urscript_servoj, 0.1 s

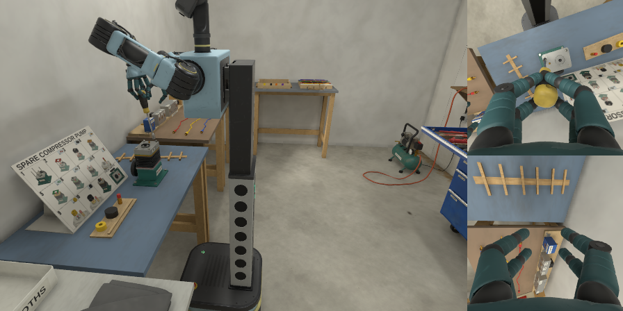R joints 86 90 -82 138 73 -83 39, 404 -327 325, 36 -9 -93, 92 19 34, 46, tips 18 -31 131, 19 31 131, -19 31 131, -19 -31 131. L joints 120 0 -104 85 -50 86 151, 358 -75 392, -16 5 -98, 30 95 0, 2, tips 20 7 129, 19 -11 130, -19 -7 129, -19 12 130. Torso joints 825. Base. Camera -204 1111 667, 11 -90 -42, -99 -12 0
servoj([1.5015, 1.5769, -1.4324, 2.4112, 1.2803, -1.4401, 0.6725]) # right
rq_move(150) # right
set_thumb([0.018, -0.031, 0.131]) # right
set_index([0.019, 0.031, 0.131]) # right
set_middle([-0.019, 0.031, 0.131]) # right
set_ring([-0.019, -0.031, 0.131]) # right
servoj([2.0990, -0.0046, -1.8100, 1.4839, -0.8655, 1.4923, 2.6273]) # left
rq_move(250) # left
set_thumb([0.020, 0.007, 0.129]) # left
set_index([0.019, -0.011, 0.130]) # left
set_middle([-0.019, -0.007, 0.129]) # left
set_ring([-0.019, 0.012, 0.130]) # left
set_torso([0.825])
set_base([0.000, 0.000, 0.0000])

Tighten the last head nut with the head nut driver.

servoj([1.5014, 1.5777, -1.4324, 2.4117, 1.2805, -1.4399, 0.6724]) # right
servoj([2.0968, -0.0019, -1.8114, 1.4898, -0.8684, 1.4876, 2.6260]) # left
rq_move(255) # left
set_thumb([0.019, -0.002, 0.125]) # left
set_index([0.019, 0.009, 0.120]) # left
set_middle([-0.019, 0.008, 0.121]) # left
set_ring([-0.019, -0.008, 0.121]) # left
set_base([0.000, 0.000, -0.0003])
